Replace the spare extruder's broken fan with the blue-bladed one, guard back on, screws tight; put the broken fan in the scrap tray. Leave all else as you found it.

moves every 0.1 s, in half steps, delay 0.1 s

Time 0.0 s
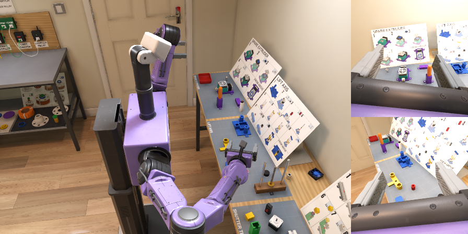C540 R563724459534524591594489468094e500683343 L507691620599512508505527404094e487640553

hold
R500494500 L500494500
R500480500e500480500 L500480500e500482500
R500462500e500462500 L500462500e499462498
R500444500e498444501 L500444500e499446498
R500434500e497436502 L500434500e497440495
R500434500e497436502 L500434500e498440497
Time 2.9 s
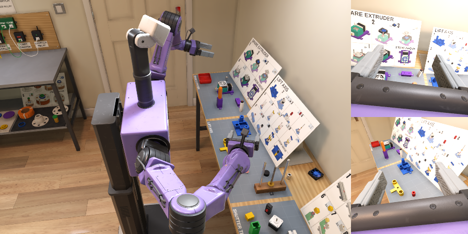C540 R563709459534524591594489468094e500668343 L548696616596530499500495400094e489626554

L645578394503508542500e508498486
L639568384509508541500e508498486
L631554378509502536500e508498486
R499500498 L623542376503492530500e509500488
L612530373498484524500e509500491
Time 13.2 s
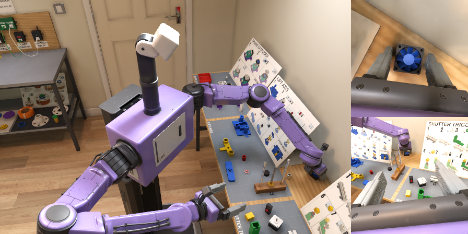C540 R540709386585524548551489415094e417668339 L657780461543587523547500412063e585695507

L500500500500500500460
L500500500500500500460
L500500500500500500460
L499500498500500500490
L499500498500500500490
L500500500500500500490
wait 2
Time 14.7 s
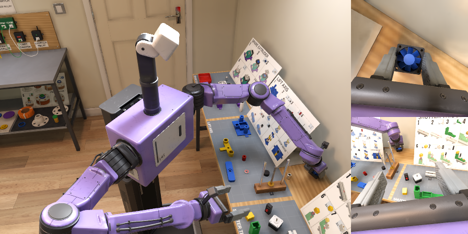C540 R544711381587532537541495409094e419666339 L656775461543587523547500412049e585693508

R526514460506544531500 L461416487
R521512463506544531500 L454410487
R515512466506544531500 L449408487
R510512469507542528500 L448406490
R505510472507542528500 L446404494
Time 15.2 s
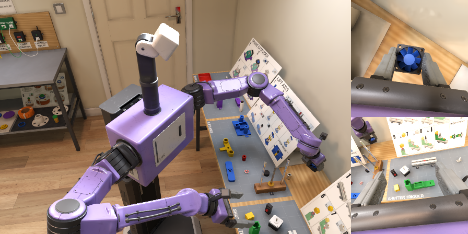C540 R549713374586549514513505401094e426662339 L648759458543587522547500412049e584685514

R499510478507542528500 L444400499e487464539
R492510482508542530500 L440400504500502500500e485464543
R486510487509542529500 L433408512500506500500
R482508492509542529500 L427418518500514500500
R476506498508542527500 L420434524502522499500
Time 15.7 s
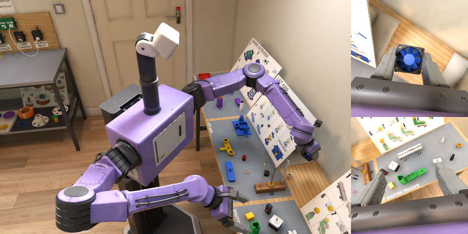C540 R548715370576565494484510402094e433654342 L637740459544587521545499411049e581677522

R470506500508542527500 L415450532503528501500
R464506506509540529500 L410464536503532501500
R462504510509540529500 L408472540500536500500
R458502514510540531500 L408478540500538500500
R452502520509540532500 L408480540502538499500
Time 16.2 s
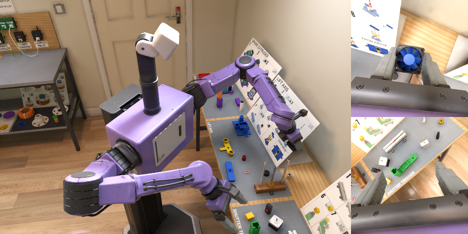C540 R542717370559578480456511411094e438646347 L621731465548587513527499404049e575676537

R447498525509540532500 L421484535502534499500
R441498530509538532500 L436488529502526499500
R439494534509538532500 L460492518500518500500
R437494535510534531500 L477496508
R453494526508526523500
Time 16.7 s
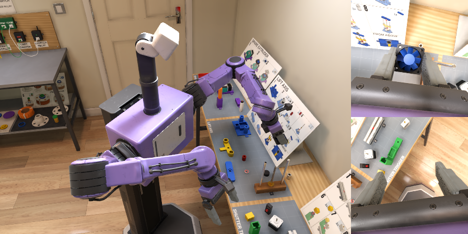C540 R532716376535590473433504426094e442639353 L607728471550586503508499400049e566684551

hold
hold
R497500502
L500500500
hold
hold
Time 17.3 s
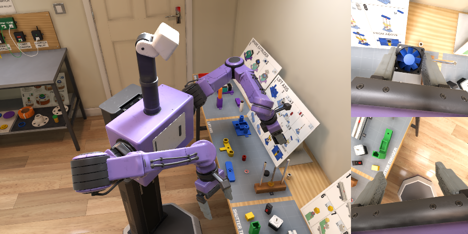C540 R527715378525593473426500432094e443637356 L607728471550586503507499400049e565684552

B500500502
B500500506
B500500512
B500500518
B500500523
L499500503 B500500528
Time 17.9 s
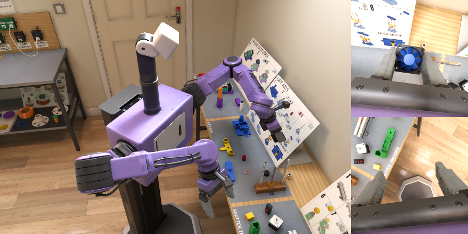C540 R530716380526593474428500430094e447637355 L607728475550586504510499400049e563684555

B500500532
R501500502 B500500537
B500500541
B500500546
B500500550
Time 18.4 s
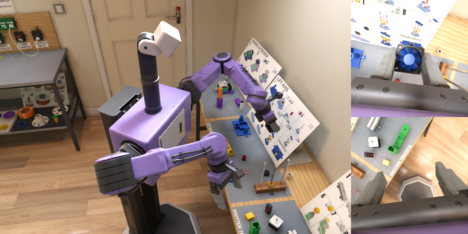C540 R539716389529593477437500422094e460637354 L604728493549586510521499402049e551685567

L499500503 B500500555
B500500559
B500500562
B500500566
B500500569
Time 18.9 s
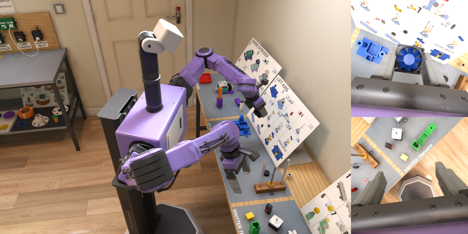C540 R553716407533593483454500411094e482637356 L596729521546586520541499409049e528685583

L500500500501498502500 B500500573
B500500575
B500500579
L498500501500500500500 B500500581
B500500583
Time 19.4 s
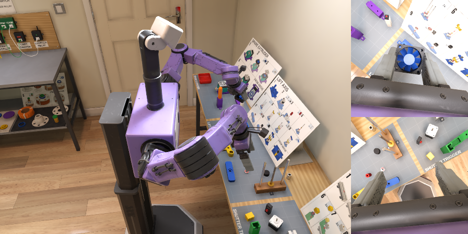C540 R565716433537593493479500402094e510637366 L576729555538587532564500423049e496684596

B500500585
B500500587
B500500588
B500500589
B500500591
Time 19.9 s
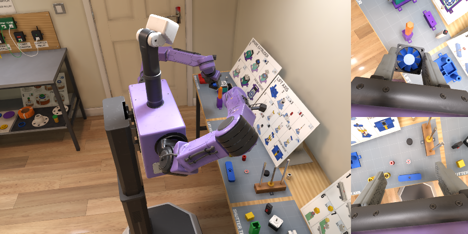C540 R570716466537593504510500400094e538637385 L543729585527587542584500446049e453685601

R498498501 B500500592
B500500592
B500500591
R500500500 B500500591
B500500591
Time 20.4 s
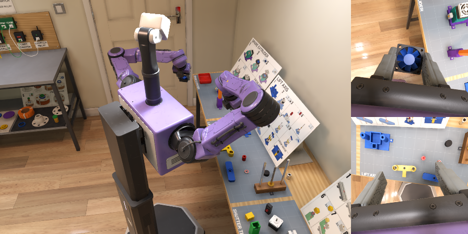C540 R563715501534593516542500409094e559637415 L499729606512587548597500476049e410685591

B500500590
B500500588
B500500587
B500500586
B500500584
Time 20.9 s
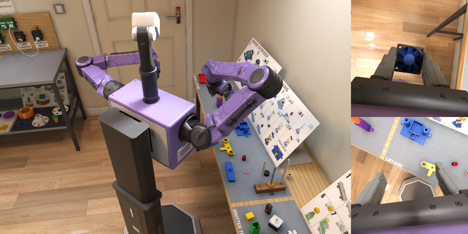C540 R546716532527593526568500427094e570637449 L453729610496587550600500508049e372685568

B500500581
B500500578
B500500576
B500500573
B500500570
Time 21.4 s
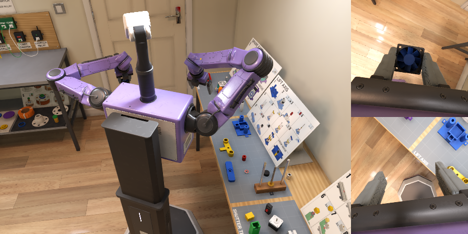C540 R523716554519593532586500450094e570637481 L411729602482587547593500536049e346685538

B500500566
B500500562
R502500499 B500500558
L503498501 B500500554
B500500550
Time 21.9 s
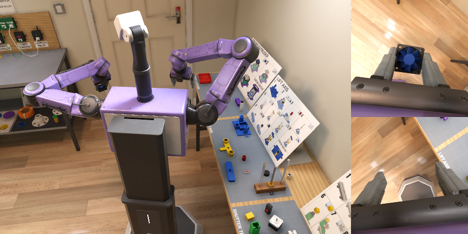C540 R501716566510593536596500471094e563637506 L380729586472587541582500557049e332685509

B500500546
B500500542
R502500499 B500500537
B500500532
B500500527
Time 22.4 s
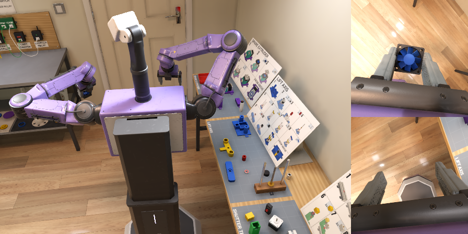C540 R484716571504593537599500487094e555637522 L362728572465587536572500570049e327684488

B500500522
L503500501 B500500517
R503500501 B500500512
B500500507
B501500502
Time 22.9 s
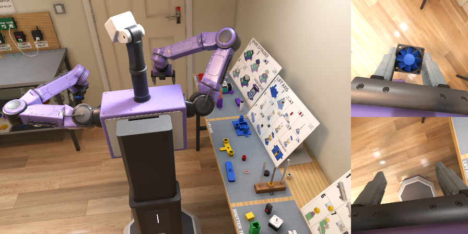C540 R476716572502593537600500495094e551637528 L354729564463587533566500575049e325684478

R502500499 B506500500
L501500502 B513500500
B522500500
B531500499
B539500499
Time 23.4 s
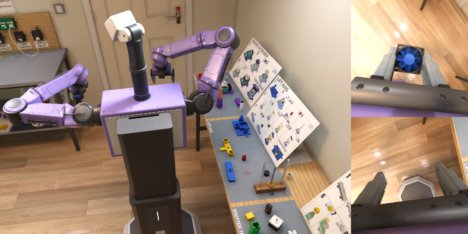C540 R475715576501593538600500495094e550637534 L353728568462586533566500575049e325684482

B545500500
B552500500
B558500500
R499500503 B563500500
B567500500
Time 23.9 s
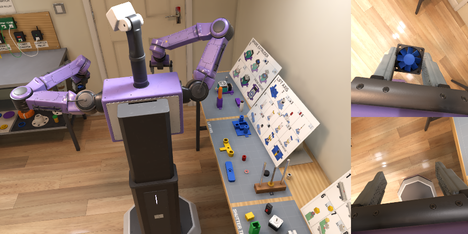C540 R472715601501593538600500495094e547637558 L350728592463587533566500575049e321684507

B570500500
B573500500
B574500500
B575500500
B574500500
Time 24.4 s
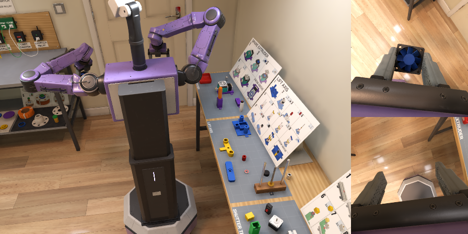C540 R467715638501593537600500495094e542637594 L345728629463587533566500575049e317684543

B573501500
B570501500
B567500499
B563500498
B557500500
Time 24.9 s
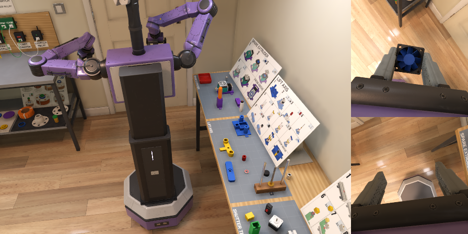C540 R462716675501593537600500495094e537637631 L340729666463587533566500575049e312684580

B551500501
B545500500
B538500500
B530500500
B522500500
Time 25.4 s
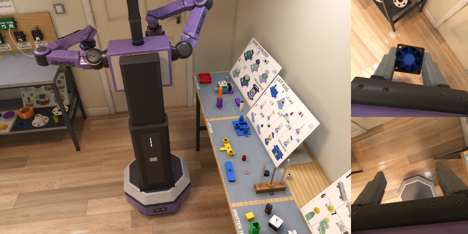C540 R459716700501593537600500495094e534637657 L337729692463587533566500575049e308684605

B513500500
hold
B501500496
B500500489
B500500481
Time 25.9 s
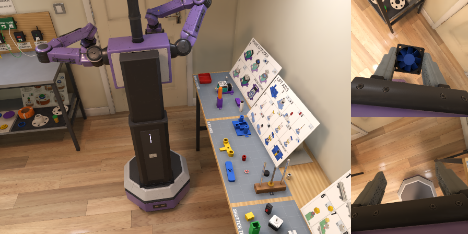C540 R458715706502593537600500495094e533637662 L336729698463587533566500575049e308684612

B499500473
B500500465
R503500498 L503498501 B500500458
B500500451
B500500445
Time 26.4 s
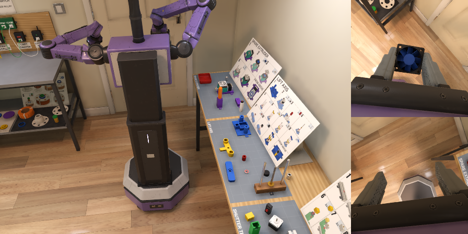C540 R469715704505593537599500485094e539637653 L347729709466587537574500568049e310684626

B500500439
L503500501500502500500 B500500433
B500500428
B500500424
R502500499 B500500421
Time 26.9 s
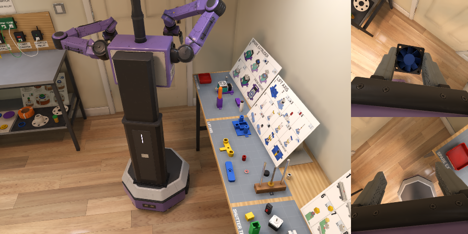C540 R493716695514593535593500463094e549637629 L375729728476587543587500549049e320684656

B500500417
B500500415
B500500413
L502498499 B500500412
B500500412
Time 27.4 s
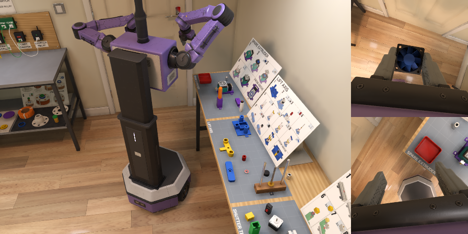C540 R519716676523593529578500437094e554637597 L416729742490587549598500521049e342684690

B500500413
B500500414
L500500500 B500500415
B500500418
B500500422
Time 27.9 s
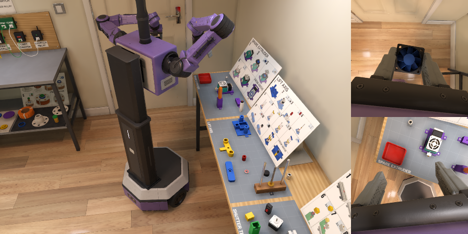C540 R540716649531593521554500416094e548637563 L462728743505587549599500489049e375684717

B500500426
B500500431
B500500436
L498500501 B500500442
B500500448
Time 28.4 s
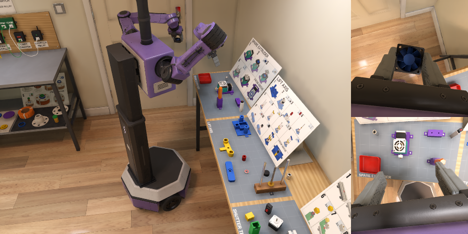C540 R550716622535593512531500405094e535637537 L499729733518587546593500464049e408684730

B500500455
L498498501 B500500461
B500500469
R499500503 L498500501 B500500476
L497500502 B500500485
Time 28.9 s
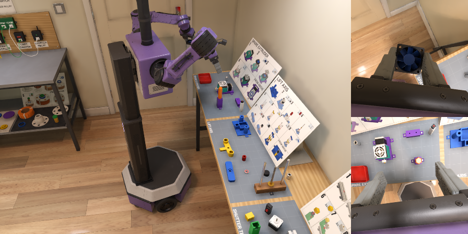C540 R552716605537593506515500401094e524637523 L520728723525587543586500450049e429684734

B500500492
hold
hold
hold
hold
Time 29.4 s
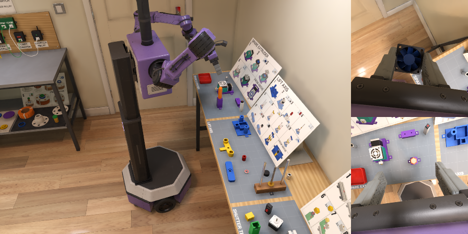C540 R552716602537593505512500401094e522637521 L523729721527587542585500447049e433684734

R503512496499500507500 L511508491500506500500
R504526495499500514500 L523518485500514500500
R508542493497502523500 L542534472500528500500
R511552491497502527500 L558546461500538500500
R511558491497502531500 L568554453498544501500
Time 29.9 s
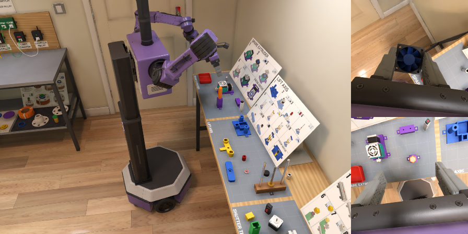C540 R553719602530595504512500401094e524639521 L527731719530587540580500440049e435683734

R511560491498502533500 L572558448498548501500
R510560492496502534500 L574560447498550501500
R511558491496502534500 L574560445499550498500
R512558493496502530500 L574560445499550498500
R514558497497502523500 L574560445499550498500
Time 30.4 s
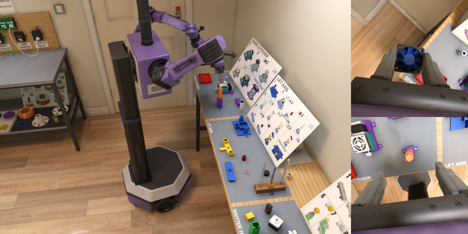C540 R555731600508600501511500401094e532646523 L541743709540587529558501419049e446679734

R515552503499500514500 L573560446498550501500
R515544506 L573560446498550501500
R510528506 L573560446498550501500
L571562447497548499500
L565566448499542498500
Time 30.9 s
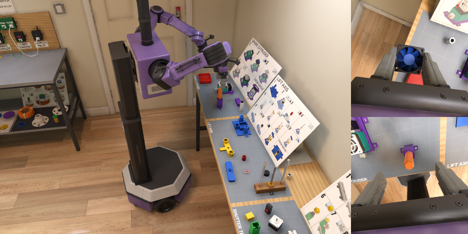C540 R557740601500600500511500401094e537651526 L555755699546588514529501404049e460679732

L556570453499534498500
L546574459
L537574463499512498500
L527566471
L520554478
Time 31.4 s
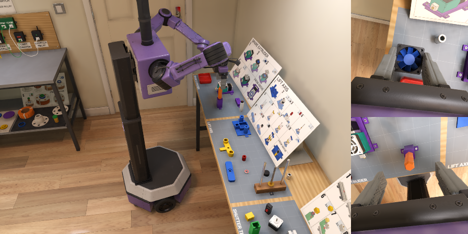C540 R558740601500600500511500401094e537651526 L565768691548588506511500401049e473683728

L511536487
hold
hold
hold
hold
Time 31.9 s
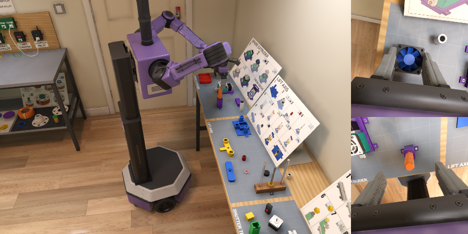C540 R558740601500600500511500401094e537651526 L567774688548587505510500401049e478686725

L502510499
L502522499
L500530500
L500534500
hold
L500514500500502500500
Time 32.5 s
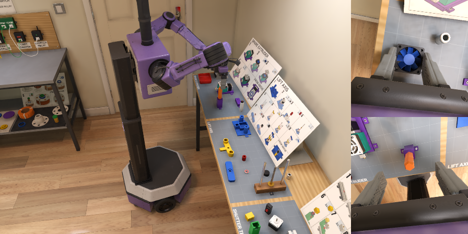C540 R558740601500600500510500401094e537651526 L567778688548587505510500401049e479688725

hold
L498502501500500500515
L500500500500500500500
L500500500
hold
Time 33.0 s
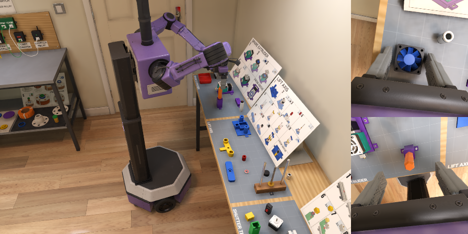C540 R558740601500600500510500401094e537651526 L567780688548587505510500400064e480689725

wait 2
L500486500
L499470498500500500506
L492446486500504496500
L483432466500508491500
L468432438501516481500
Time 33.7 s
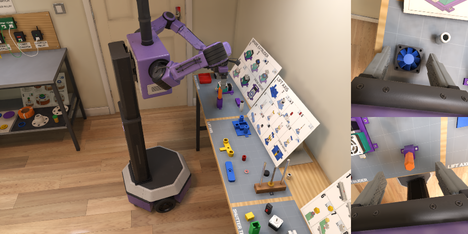C540 R558740601500600500510500401094e537651526 L567776688549587505509500400070e479687725

L454444413500522475500e464500518
L447464401500526470500
L450482402500524470500
L459494418500520475500
L468502435498516480500
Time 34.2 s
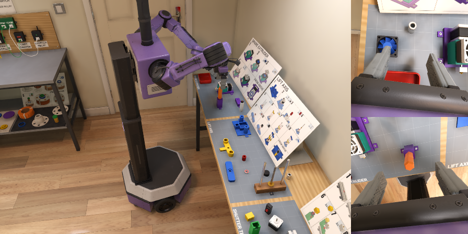C540 R558740601500600500510500401094e537652526 L559767673561579498496500400070e472687728

L480502461
L488502479499506494500
hold
hold
hold
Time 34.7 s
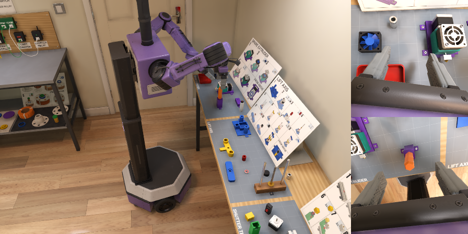C540 R558740601500600500510500401094e537652526 L555767665568573493489500401070e472690729

L500500500
R500502500500500500460
R500514500500502500460
R500530500500502500460
R500554500500500500483
R501572502500500500500
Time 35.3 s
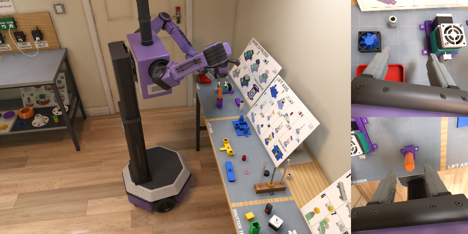C540 R558742601500600500510500400053e538652527 L555767665568573493489500401070e472690729

R500586500
R500592500
R500584500
R500570500
R498544501
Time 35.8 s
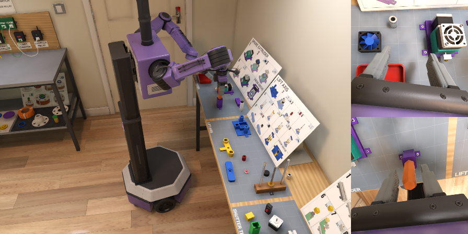C540 R558757601500600500510500400044e542659531 L555767665568573493489500401070e472690729

hold
hold
hold
hold
R500500500500500500460
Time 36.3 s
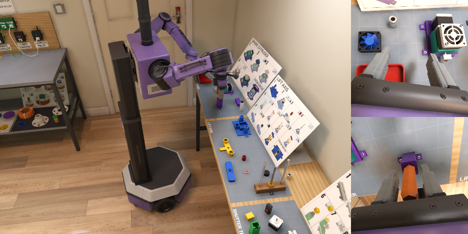C540 R558763601500600500510500400044e544661532 L555767665568573493489500401070e472690729

R500500500500500500460
R500500500500500500467
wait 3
R500480500
R500456500
R500426500
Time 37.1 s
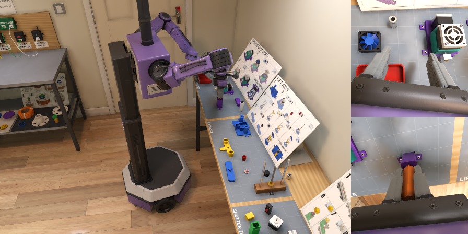C540 R558762601500600500510500400020e544661532 L555767665568573493489500401070e472690729

R500406500e470452480
R500396504500506500500e470450483
R504400511498516501500
R515428535498548501500
R525458562498580501500
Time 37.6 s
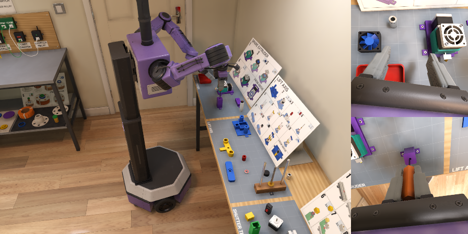C540 R558746601500600500507500400020e539653529 L555767665568573493489500401070e472689729

R536484585500612500500
R540498601500632500500
R544502608502642499500
R544502611502646499500
R545502610502644499500
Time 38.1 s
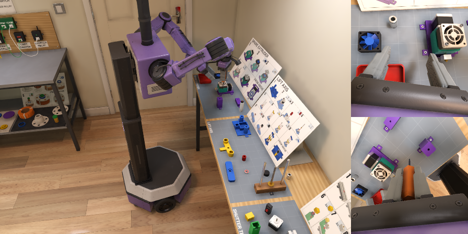C540 R564741616500600499442499419020e541653543 L555767665568573493489500401070e472689729

R542504605502638499500e497526609
R536508590502616499500
R527512569501590497500
R517522543502556499500
R509530520502530499500
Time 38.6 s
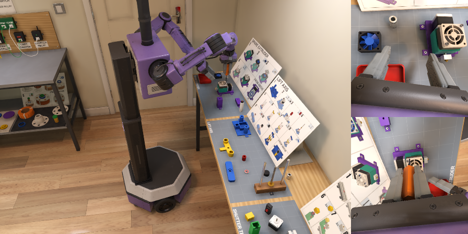C540 R572742635499600499400499491020e541658563 L555767665568573493489500401070e472690729

R504528507
hold
hold
hold
hold
